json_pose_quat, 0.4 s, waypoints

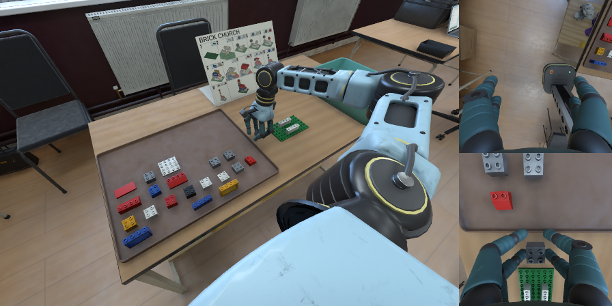R 402 -482 64, 1 10 -100, 98 -20 0, 23, tips 19 -20 131, 19 19 131, -19 21 131, -19 -21 131. L 397 338 315, 0 0 -100, 0 -100 0, 112, tips 19 66 131, 19 -66 131, -19 -66 131, -19 66 131. Head -44 50. Camera 108 -54 556, 46 -45 -77, -70 -72 0
{"right": {"position": [0.402, -0.482, 0.064], "rotation": [0.033, -0.773, -0.633, -0.037], "gripper": 0.023, "thumb": [0.019, -0.020, 0.131], "index": [0.019, 0.019, 0.131], "middle": [-0.019, 0.021, 0.131], "ring": [-0.019, -0.021, 0.131]}, "left": {"position": [0.397, 0.338, 0.315], "rotation": [0.000, 1.000, 0.000, -0.001], "gripper": 0.112, "thumb": [0.019, 0.066, 0.131], "index": [0.019, -0.066, 0.131], "middle": [-0.019, -0.066, 0.131], "ring": [-0.019, 0.066, 0.131]}, "head": [-0.769, 0.873]}

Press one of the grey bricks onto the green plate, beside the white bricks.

{"right": {"position": [0.383, -0.580, 0.054], "rotation": [0.031, -0.774, -0.631, -0.033], "index": [0.019, 0.020, 0.131], "middle": [-0.019, 0.006, 0.126], "ring": [-0.019, -0.005, 0.126]}}
